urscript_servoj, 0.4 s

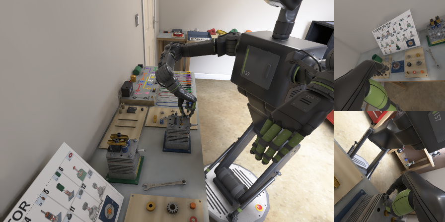R joints 74 40 -82 100 117 -84 -107, 368 -91 131, 8 25 -97, -93 36 1, 5, tips 15 34 124, 16 61 125, 7 45 62, -10 42 57, -22 42 51. L joints 54 71 -15 123 76 -102 37, 404 344 339, 0 0 -100, -100 0 0, 96, tips 15 12 123, 21 -106 124, 4 -106 125, -13 -107 122, -28 -104 102. Torso joints 445. Base. Camera 780 530 652, -36 -74 -56, -90 43 2
servoj([1.2936, 0.6916, -1.4272, 1.7473, 2.0502, -1.4688, -1.8599]) # right
rq_move(243) # right
set_thumb([0.015, 0.034, 0.124]) # right
set_index([0.016, 0.061, 0.125]) # right
set_middle([0.007, 0.045, 0.062]) # right
set_ring([-0.010, 0.042, 0.057]) # right
set_little([-0.022, 0.042, 0.051]) # right
servoj([0.9460, 1.2340, -0.2699, 2.1526, 1.3239, -1.7830, 0.6520]) # left
rq_move(0) # left
set_thumb([0.015, 0.012, 0.123]) # left
set_index([0.021, -0.106, 0.124]) # left
set_middle([0.004, -0.106, 0.125]) # left
set_ring([-0.013, -0.107, 0.122]) # left
set_little([-0.028, -0.104, 0.102]) # left
set_torso([0.445])
set_base([0.000, 0.000, 0.0000])

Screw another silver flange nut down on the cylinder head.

servoj([1.2928, 0.6872, -1.4286, 1.7457, 2.0465, -1.4662, -1.8555]) # right
set_thumb([0.015, 0.034, 0.123]) # right
set_index([0.015, 0.060, 0.124]) # right
set_ring([-0.010, 0.041, 0.056]) # right
set_little([-0.021, 0.041, 0.051]) # right
servoj([0.9458, 1.2334, -0.2704, 2.1508, 1.3232, -1.7824, 0.6508]) # left
set_base([0.000, 0.000, 0.0002])
